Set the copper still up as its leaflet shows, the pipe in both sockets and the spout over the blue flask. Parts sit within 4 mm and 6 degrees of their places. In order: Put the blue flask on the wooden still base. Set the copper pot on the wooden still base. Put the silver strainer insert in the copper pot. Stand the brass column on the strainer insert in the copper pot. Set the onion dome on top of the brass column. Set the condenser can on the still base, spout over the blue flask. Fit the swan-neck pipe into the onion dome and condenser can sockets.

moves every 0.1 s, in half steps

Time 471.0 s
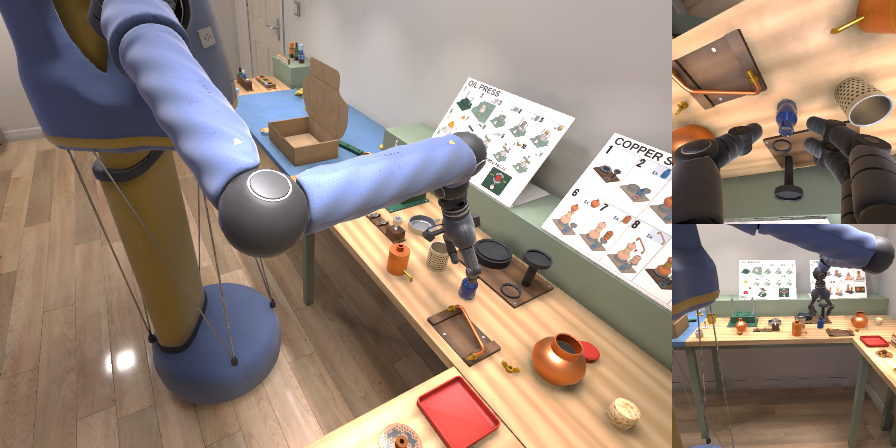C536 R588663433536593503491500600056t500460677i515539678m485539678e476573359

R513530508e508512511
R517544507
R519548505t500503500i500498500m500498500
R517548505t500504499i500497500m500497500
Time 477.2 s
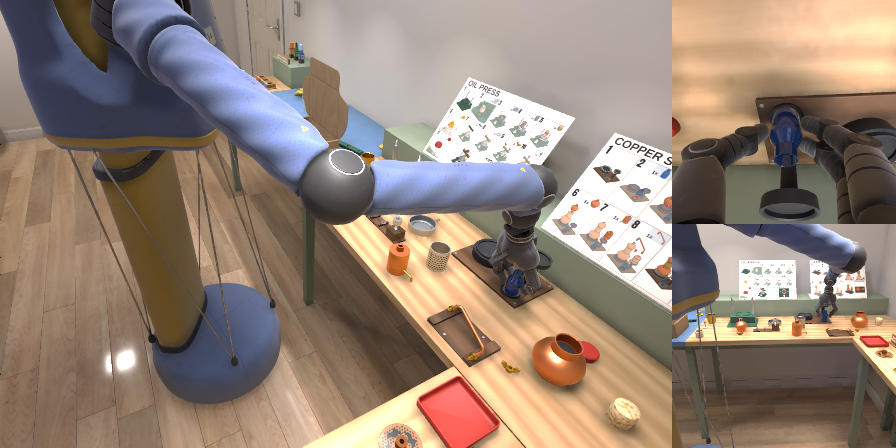C536 R626678435530594514464498593041t500468676i515531678m485531678e500576383

Ri500502500
R496492503t500496500i500504500m500503500
R492476499t500495500i500504500m500504500
R485452494
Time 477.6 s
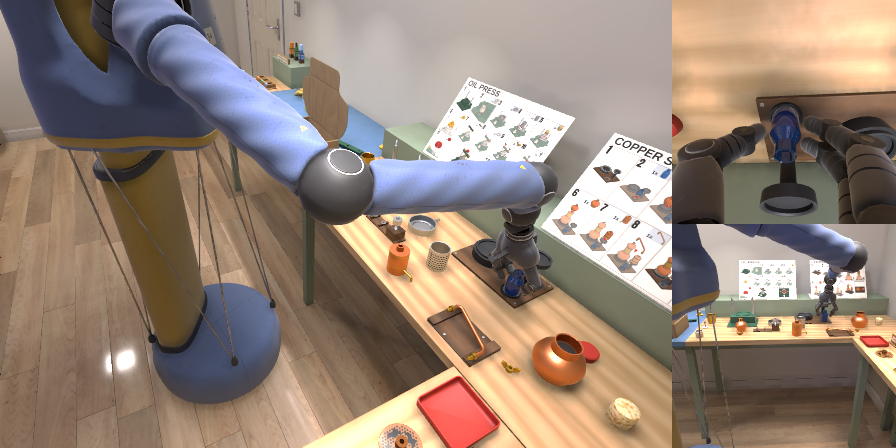C536 R625675435531594514464498593048t500464676i515535678m485535678e499575382

R476418490498506500500t500489500i500510500m500511500
R475396480500514500500t500489500i500511500m500511500
R483406444500526498500
R493432404500538498500
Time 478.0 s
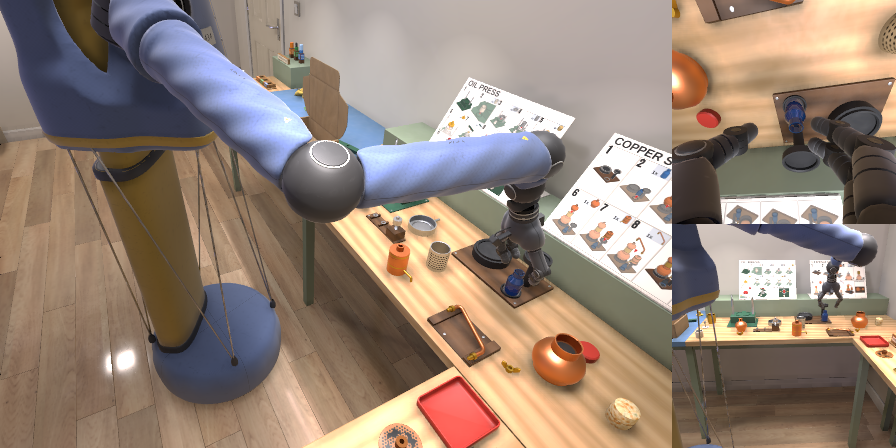C536 R621657426533594509477499597069t500454676i515545678m485545678e495569374

R500456381500548498500
R505468376499552496500
R507476373497552496500e487482480
R507478375497550496500
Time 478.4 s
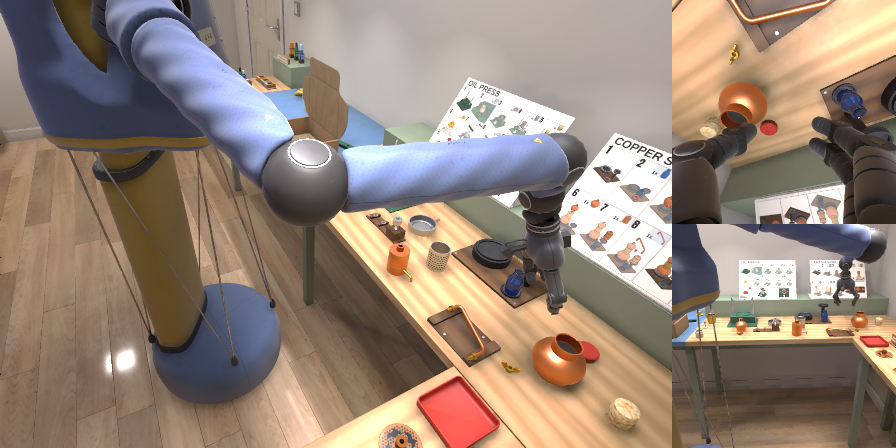C536 R622651399536593496513499599071t500453676i515546678m485546678e489565367

R508484381497546496500
R506498394498538498500
R508516432498524498500
R508528472498512498500
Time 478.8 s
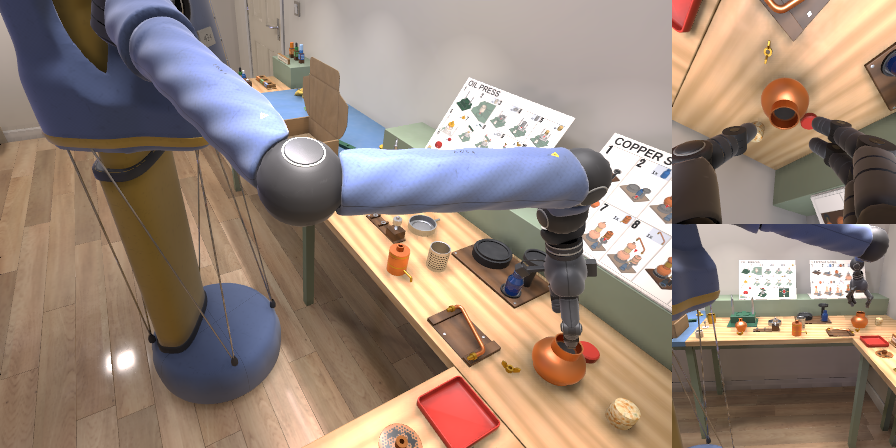C536 R624653380535593487536499593071t500453676i515546678m485546678e488564365

R506522497
hold
hold
hold
